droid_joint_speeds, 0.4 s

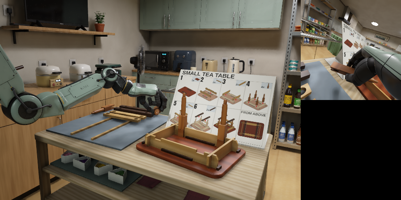R joints 22 18 90 -38 -55 57, 688 -348 99, 40 -29 -87, 31 -85 42, 21, tips 19 35 148, 31 75 150, 8 76 150, -13 52 68. Torso joints 655. Base. Camera -320 -729 381, 90 37 -22, 38 -92 2

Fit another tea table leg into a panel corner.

[0.19, -0.26, 0.28, 0.28, 0.53, -0.82, 0.95, 0.000, 0.000, 0.000, 0.000, 0.000, 0.000, 0.000, 0.000, 0.000, 0.000, 0.000, 0.000, 0.000, 0.000, 0.000, 0.000]
